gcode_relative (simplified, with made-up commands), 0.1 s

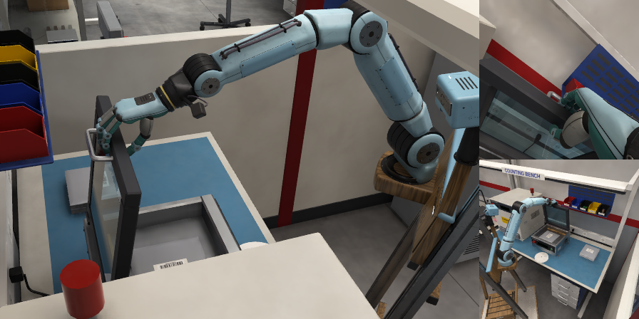R 756 522 1396, 29 29 -91, 65 64 41, 32, tips 16 29 122, 21 75 125, 4 76 125, -12 78 121, -28 82 109. Camera 185 1244 2016, 31 -75 -58, -91 -41 5

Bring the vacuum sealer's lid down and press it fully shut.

G91 G1 X-2.2 Y-2.7 Z5.9 A0.0 B0.0 C0.0 S38.5
M100 (thumb) -0.6 -5.3 1.6
M100 (index) 0.0 1.2 0.8
M100 (middle) 0.0 0.2 1.3
M100 (ring) 0.0 -2.0 0.1
M100 (little) 0.0 -2.6 0.0
